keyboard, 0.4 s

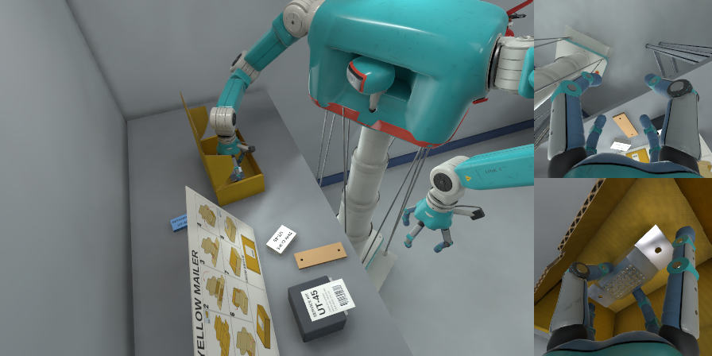R -174 836 811, -1 100 7, -93 1 -37, 42, tips 0 -26 122, 85 0 117, 0 29 122, -76 0 122. L 350 733 431, -3 100 -5, 54 -3 -84, 79, tips 0 46 123, 46 0 123, 0 -46 123, -46 0 123. Base. Camera 891, -4 75 66, 100 6 0

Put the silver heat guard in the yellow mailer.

R> a2 f38 i1 l2 x14 L> x1
